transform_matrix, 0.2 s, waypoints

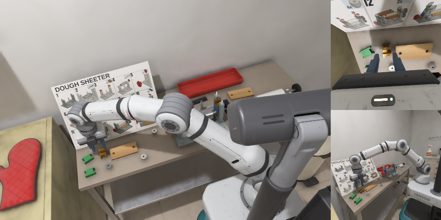R 433 564 823, 0 0 -100, 1 -100 0, 35. Base. Camera -227 367 1697, 65 -11 -75, -28 -95 -10
matrix: 1.000 0.006 -0.002 0.433 0.006 -1.000 0.003 0.564 -0.002 -0.003 -1.000 0.823; gripper: 0.035
base: 0.000 0.000 0.000

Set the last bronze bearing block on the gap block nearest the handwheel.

matrix: 1.000 0.006 -0.002 0.434 0.006 -1.000 0.007 0.564 -0.002 -0.007 -1.000 0.821
